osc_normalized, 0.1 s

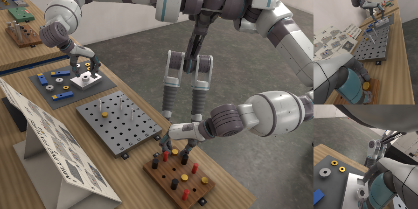R 195 -541 68, -1 1 -100, -58 82 2, 48, tips 21 24 153, 34 92 155, 9 92 154. L 591 -100 38, -1 -4 -100, 17 98 -4, 31, tips 21 -32 153, 34 -83 155, 9 -83 155. Camera 1188 -231 755, -76 4 -64, -4 99 12

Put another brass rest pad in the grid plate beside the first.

[0.000, 0.000, 0.000, 0.000, 0.000, 0.000, 0.19, 0.000, 0.000, 0.000, 0.000, 0.000, 0.000, 0.000, 0.000, 0.000, 0.000, 0.000, 0.000, 0.000, 0.000, 0.000, 0.62, 0.006, -0.025, 0.000, 0.000, 0.019, 0.000, 0.000, 0.019, 0.000]
